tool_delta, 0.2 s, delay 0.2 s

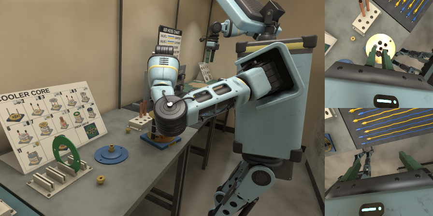R 329 88 1330, 0 100 0, 46 0 89, 110. L 14 222 892, 2 86 51, 100 1 -4, 18. Base. Camera 493, 3 32 95, 100 -9 0

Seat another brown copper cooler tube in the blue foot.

R500500500 L466501558500500500491 B500500500
